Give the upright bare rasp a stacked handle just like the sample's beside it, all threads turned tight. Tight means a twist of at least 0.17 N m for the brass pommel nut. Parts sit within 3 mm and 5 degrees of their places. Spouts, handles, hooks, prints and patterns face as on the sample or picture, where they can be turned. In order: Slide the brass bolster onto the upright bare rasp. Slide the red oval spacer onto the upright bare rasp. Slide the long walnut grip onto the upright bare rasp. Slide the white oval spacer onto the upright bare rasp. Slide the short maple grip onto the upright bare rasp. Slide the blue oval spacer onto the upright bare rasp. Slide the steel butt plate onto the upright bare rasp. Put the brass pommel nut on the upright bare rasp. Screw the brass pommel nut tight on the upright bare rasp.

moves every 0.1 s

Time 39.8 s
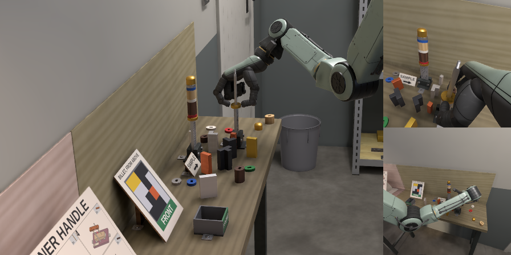C521 R526659696487590459406502533021t523528629i523582631m508554577r486551568e598623637

Rm500498509r500497508
R500499500t500501500m500499508r500498508
R501495502501499500500i500499500m500500505
R501491506502498500500m500501503r500500503
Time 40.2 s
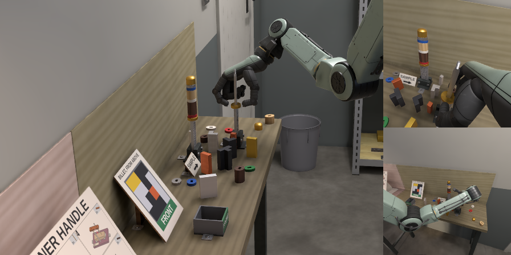C521 R526659696488590459406502533023t523527629i522586631m508552587r486548577e598623637

R502496512504497499500m500501502
R503505519506495498500r500500501
R501514525509492498500m500500501
R498519530512491498500
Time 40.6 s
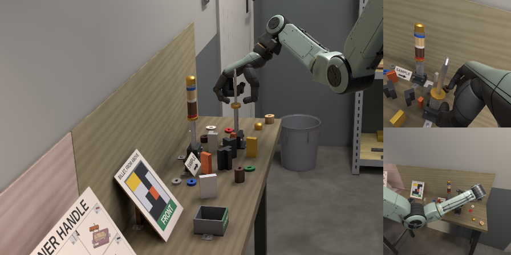C521 R527660705493594467403501525022t523527629i522585631m508553589r486548579e596619643

R495523531513491498500
R492524531514491498500
R490525530514491499500
R490525528514491499500
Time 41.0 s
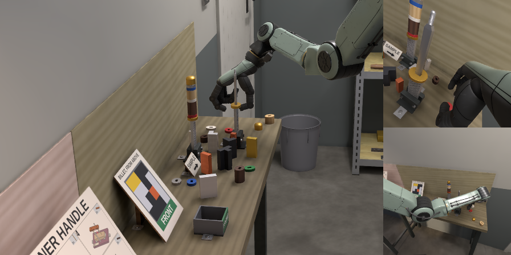C521 R524671719499599485401501511022t523527629i522585631m508553590r486548579e591612652

R492524524512493500500
R493522519510495500500
R496518512507497500500
R498514506
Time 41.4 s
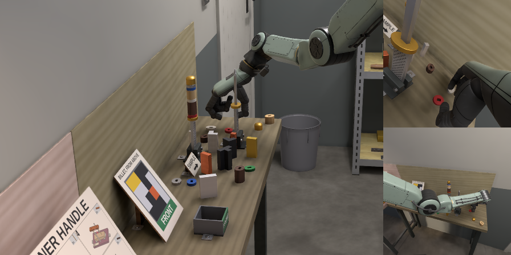C521 R522681729501600498400501502022t523527629i522585631m508553590r486548579e587605658

R499508502502500501500
hold
hold
R500500499500500500500
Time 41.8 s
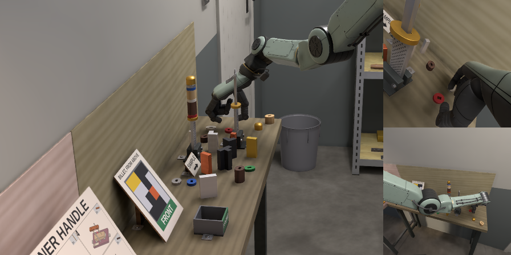C521 R521683729500600500400500502022t523527629i522585631m508553590r486548579e587605658

hold
R500501497
R500502494
R500505494
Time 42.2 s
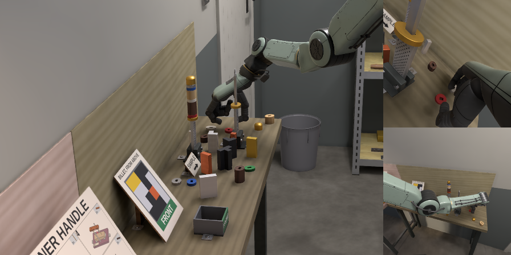C521 R521684728500600500400500502022t523527629i522585631m508553590r486548579e588606657

R500507496
R500512498
R500516499
R500513500
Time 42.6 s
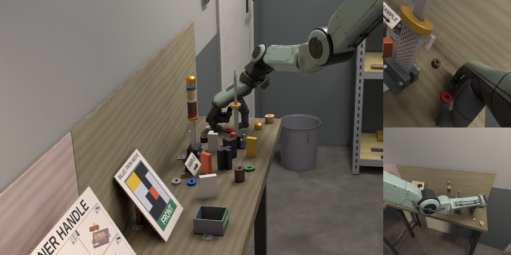C521 R521690727500600500400500502022t523527629i522585631m508553590r486548579e587605658

R500507500
hold
Ri500501500
R500502500
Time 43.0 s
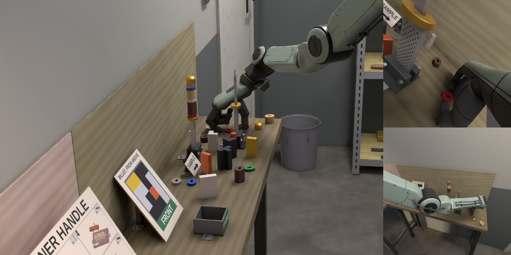C521 R521690727500600500400500502022t523527629i522585630m508553590r486548579e587604658

hold
Ri500501500
Rt500502500i500499501
Rt499505500i500496501
hold
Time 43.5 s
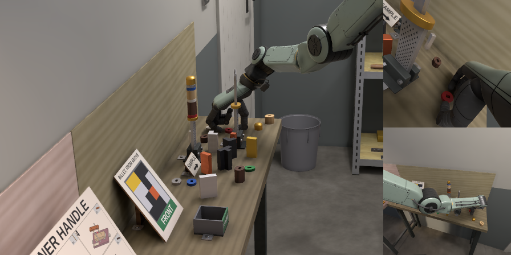C521 R521691727500600500400500502018t522530629i523583630m508553590r486548579e586604659

Ri501495500
Rt500502500i500495500
Ri500495500
Rt500502500i500496501
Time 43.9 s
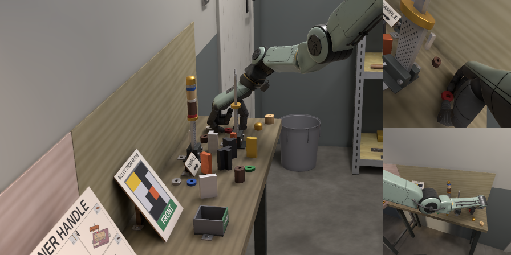C521 R521691727500600500400500502012t522533629i523577630m508553590r486548579e586604659

Rt500503500i500496501
Rt500500499i500499500
Rt501504497i501495497m500500497r500501498
Rt501508496i501492496m500500496r500500496
Rt501510496i501491496m500500496
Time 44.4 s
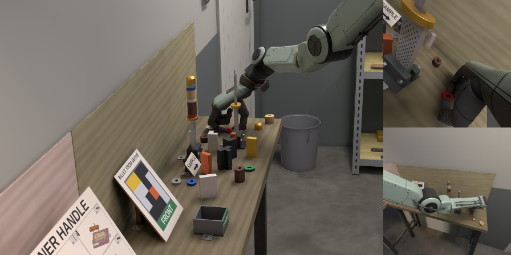C521 R521691727500600500400500502010t522535628i524575630m508553587r486549577e586604659

Rt501510497i502490496m500500496r500500497
Ri502489496m500500496r500500497
R500500500m500500496r500500497
Rm500500496r500501497
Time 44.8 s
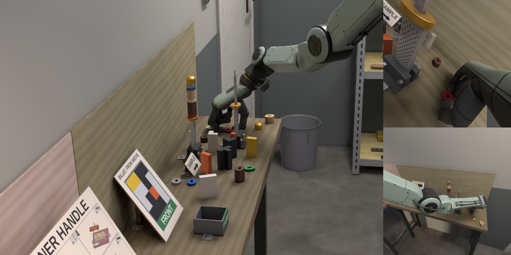C521 R521691727500600500400500502009t523535628i524575630m508553582r486548573e587604659

Rm500500496r500501497
R500500500
R500494499m500501497r500501497
R501487499
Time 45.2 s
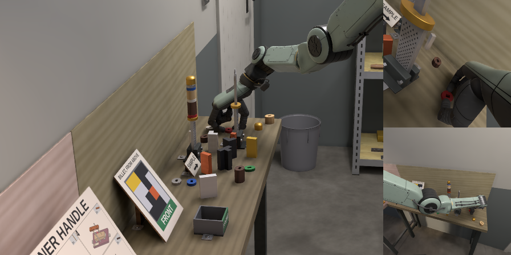C521 R521690727500600500400500502009t523535629i524575631m508553578r486549570e587605658

R501478498500502500500
R501471496500503500500t500510496r500502499
R502468493500504500500
R503466492500506500500
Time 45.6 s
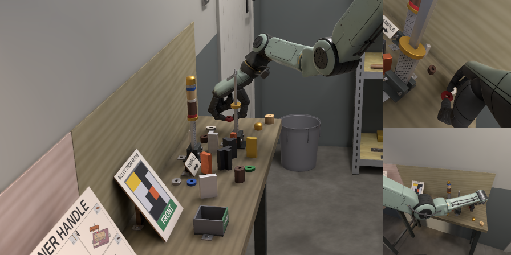C521 R522678725500600501400500506010t523535629i524575631m508554576r486552568e590612651

R504464491500507499500
R504459490499507499500
R504455489499508500500
R504452488500509500500
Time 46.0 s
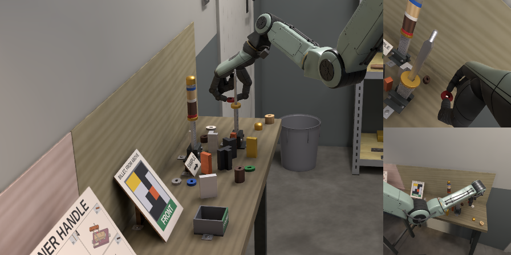C521 R524660721500600501402500517010t523535629i524575631m508554576r486552568e592618644

R505451486500509499500
R505451484499510499500
R504453481499510500500
R502456477499510500500
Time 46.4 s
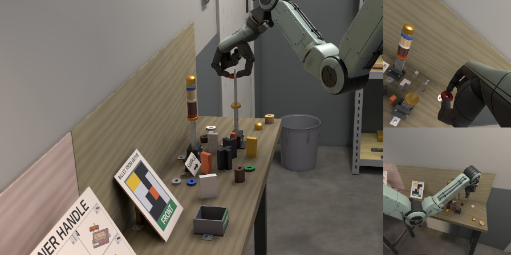C521 R526639714500600501405500532010t523536629i524575631m508554576r486552568e592620640

R502461472499509499500
R501472470499508499500
R500485472498506500500
R499496479498504500500
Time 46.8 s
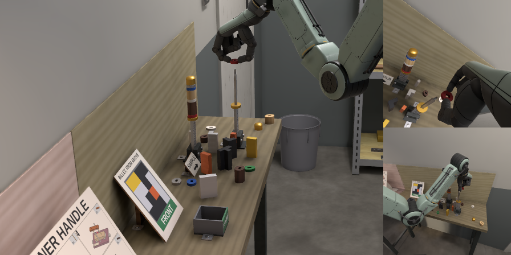C521 R526626701500600500410500544010t523536629i524575631m508554576r486552568e591622635

R499505488499502500500
R499507495
hold
R500501499
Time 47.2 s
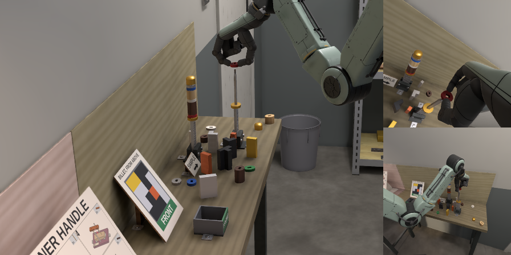C521 R526628698500600500411500545010t523536629i524575631m508554576r486552568e592624632

hold
hold
R500501500500501500500
R500502500501501500500i502489494
R501503499
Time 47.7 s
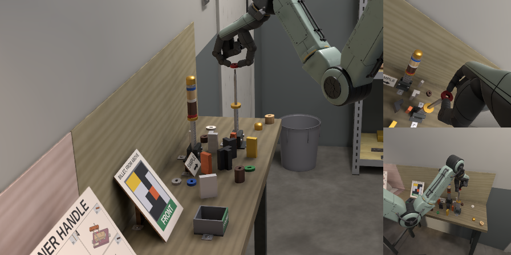C521 R526629698500600500411500546010t523535629i524575631m508554576r486552568e592624632

R501504500501501501500
R500505500
R500505500500500500500
R500507500
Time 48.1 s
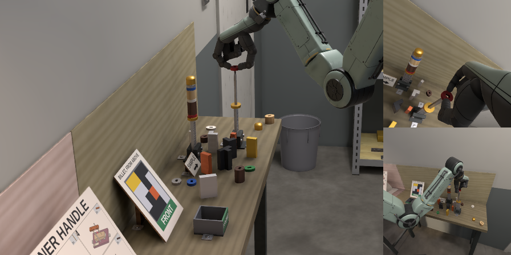C521 R526631698500600501411499547010t523535629i524575631m508554576r486552568e593625630

R500508500
R500509500
R500510500
R501510500499500501500
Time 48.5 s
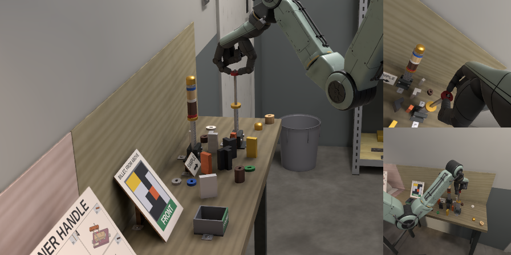C521 R526635698500600500411500546010t523535629i524575631m508554576r486552568e594626629

R501511500498500501500
R500512500495500502500
R500513500492500504500
R501513501490500506500
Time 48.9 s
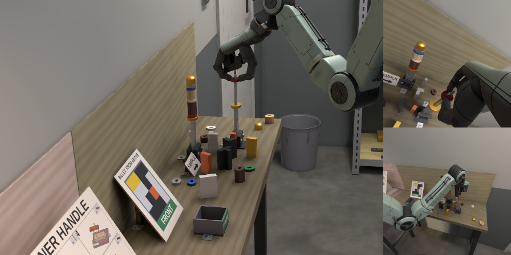C521 R526640698496600493411500546010t522536629i524575631m508554576r486552568e596627629

R501513501490500506500
R501513501490500505500t500509497i502488494
R501514501490500505500
R500515501490500505500
